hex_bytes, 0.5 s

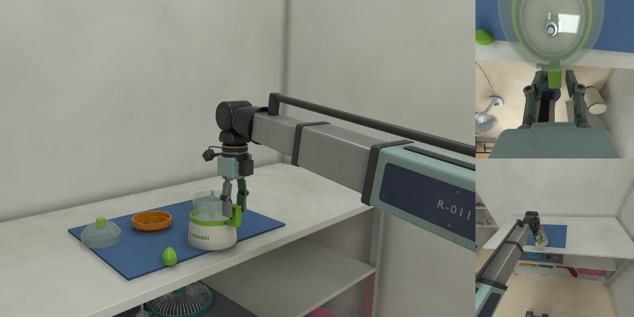R -4 333 961, 0 100 0, 66 0 75, 40. Base. Camera 446, 0 21 98, 100 -1 0

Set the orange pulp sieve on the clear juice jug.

A668035328008008009FC800800800
